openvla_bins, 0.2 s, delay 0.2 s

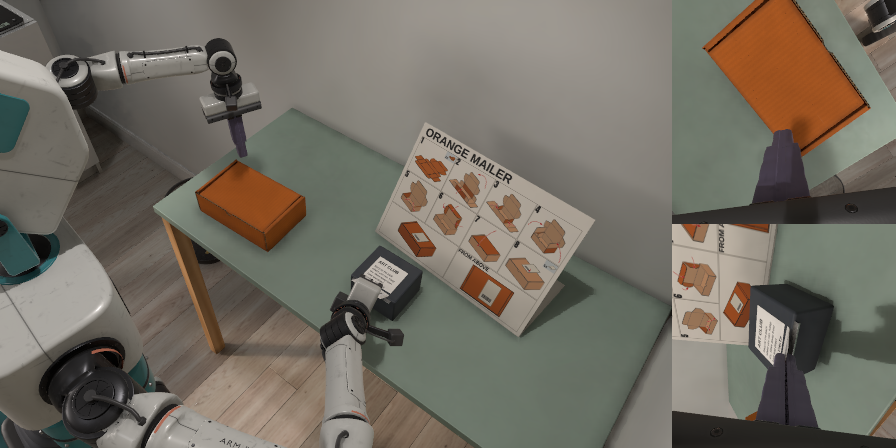R 68 138 1159, 22 -18 96, -40 88 25, 0. L -234 -182 1367, 5 68 73, -91 33 -24, 0. Base. Camera 1062, -1 -66 -76

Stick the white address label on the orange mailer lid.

128 127 126 128 128 128 0 128 128 128 128 128 128 0 128 128 128
